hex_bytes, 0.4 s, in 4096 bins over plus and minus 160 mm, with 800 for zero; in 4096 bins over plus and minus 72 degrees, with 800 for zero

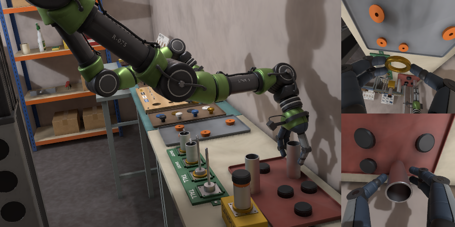R 314 526 1016, -1 100 2, -35 -2 94, 47, tips 0 -33 145, 12 32 146, -12 31 146. L 59 467 1446, 0 89 -46, 99 8 15, 41, tips 0 29 129, 12 -30 130, -12 -27 130. Base. Camera 1439, -3 33 94, 99 10 0

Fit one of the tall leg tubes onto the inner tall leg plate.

800800800800800800BE18008527F38007B47F38007C67F4800800800800800800CC0800800800800800800800800800800800800
